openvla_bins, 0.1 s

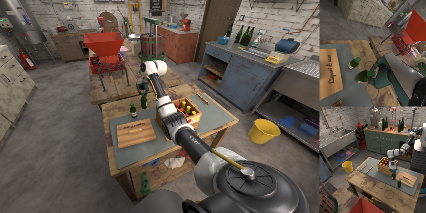R -108 -83 770, -2 74 68, -88 -34 34, 8, tips 15 30 124, 16 63 125, 7 43 65, -9 41 58, -21 40 52. Base. Head -35 40. Camera 663, 2 -74 -67

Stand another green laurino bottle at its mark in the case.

139 120 116 127 121 122 0 128 128 128 128 128 128 128 128 128 128 128 128 128 128 128 128 128 128 128 128
